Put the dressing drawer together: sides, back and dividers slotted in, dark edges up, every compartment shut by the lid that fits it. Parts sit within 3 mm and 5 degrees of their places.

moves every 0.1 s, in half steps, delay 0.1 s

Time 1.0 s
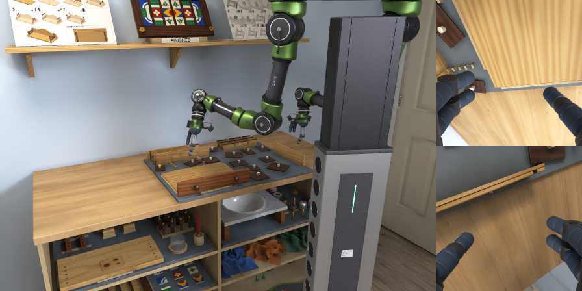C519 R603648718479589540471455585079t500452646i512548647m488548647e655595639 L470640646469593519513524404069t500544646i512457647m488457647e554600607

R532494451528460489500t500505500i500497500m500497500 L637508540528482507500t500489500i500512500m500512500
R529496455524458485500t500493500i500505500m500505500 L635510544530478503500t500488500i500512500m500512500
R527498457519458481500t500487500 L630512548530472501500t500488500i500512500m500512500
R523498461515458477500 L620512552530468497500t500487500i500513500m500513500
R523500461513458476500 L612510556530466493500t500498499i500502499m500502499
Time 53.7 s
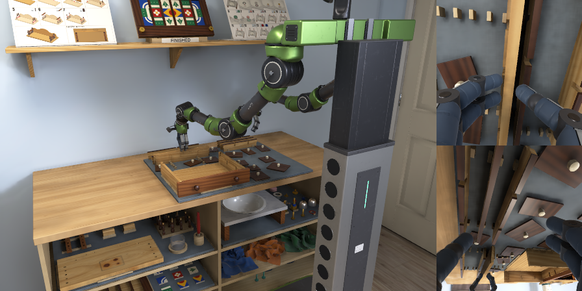C519 R535649763469587461578499437084t500449645i512550647m488550647e613597701 L443663705501600498453502588013t500515646i512485647m488485647e512611628

Lt500494500i500505500m500505500
Lt500499500i500502500m500501500
L502500498t500487494i500509496m500510496
L502496498t500475486i500519491m500519491
L502468498t500467478i500526486m500526486
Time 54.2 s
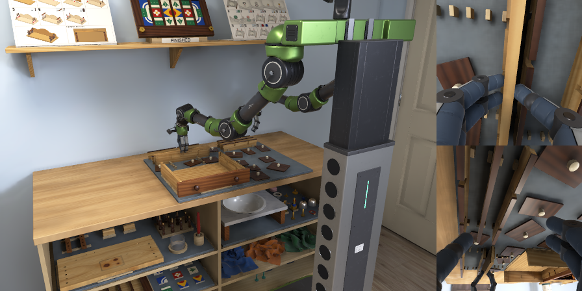C519 R535649763469587461578499437084t500449645i512550647m488550647e613597701 L444664705501600498453502588006t500511645i512488646m488488647e513611628

L502436498t500469479
L504416498t500470480i500526486m500527486
L506414494500502500500t500470481
L511432482t500471482i500527486
L519450469
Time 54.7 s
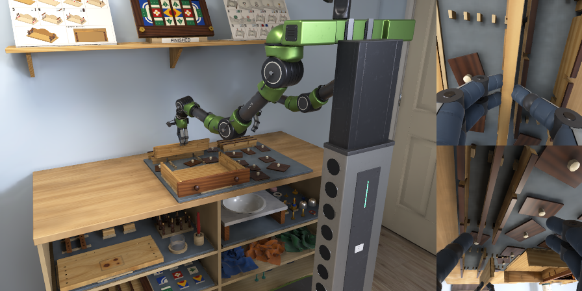C519 R535649763469587461578499437084t500449645i512550647m488550647e613597701 L444650704501600499453502588005t500510644i512488646m488487646e512611628

L532466443496500498500
L545472418494500498500
L555472400494500496500
L559474394494500496500
L557480398494500496500
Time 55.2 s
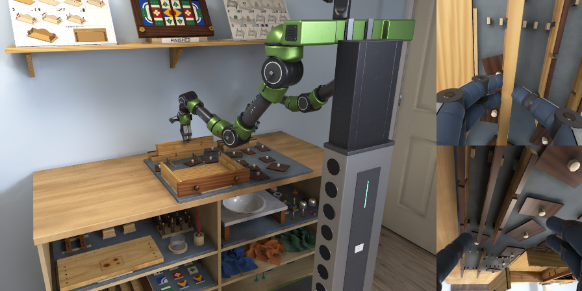C519 R535649763469587460578499437084t500449645i512550647m488550647e613597701 L452645689502600496453504588005t500510644i512488646m488487646e518620620

L553488404494500496500
L547500412
L544508425494500496500
L530508447496500498500
hold
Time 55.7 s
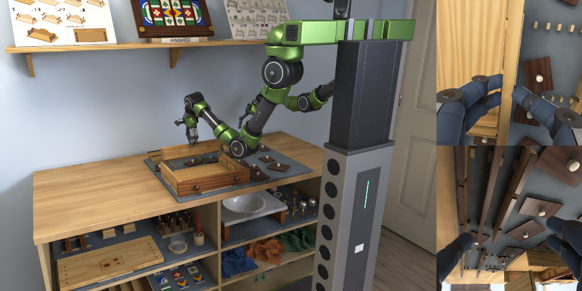C519 R535649763469587460578499437084t500449645i512550647m488550647e613597701 L461645672504600493453508588005t500510644i512488646m488487646e526627610

hold
hold
L502498498
hold
hold
hold
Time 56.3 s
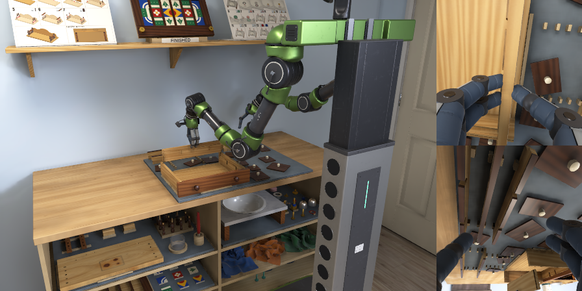C519 R535649763469587461578499437084t500449645i512550647m488550647e613597701 L462645670504600492453509588005t500510644i512488646m488487646e526628609

hold
L502498498
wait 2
L500500498500500496500t500472483i500527485m500528485
L500502500500498494500
L500508500
L502514500
L500514498
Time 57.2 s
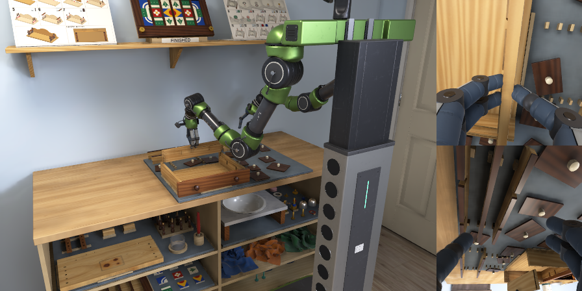C519 R535649763469587461578499437084t500449645i512550647m488550647e613597701 L462646670506599492453510588005t500510644i512488646m488488646e526627609

L500512498
L500510500498500502500
L504510500496500504500
L506508500
L506504500498500504500
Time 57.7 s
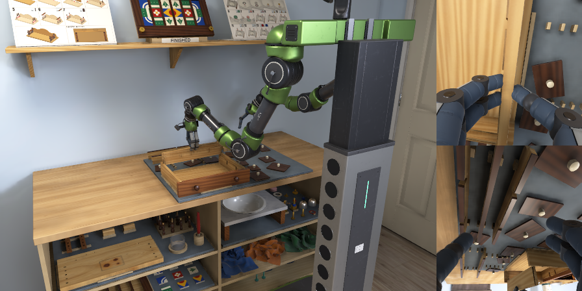C519 R535649763469587461578499437084t500449645i512550647m488550647e613597701 L461649670506599491453511588005t500510644i512488646m488488646e527628609

hold
hold
hold
L502518498
L502542500
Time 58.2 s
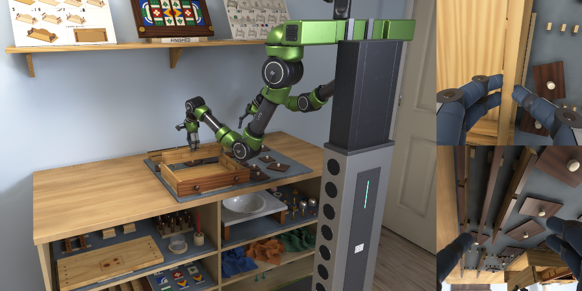C519 R535649763469587461578499437084t500449645i512550647m488550647e613597701 L462650671504599490453510587005t500510644i512488646m488488646e527628609

L502560500
L504564502
L504552502
L504538502t500479489i500522489m500522489
L502520500t500492497i500508497m500508497
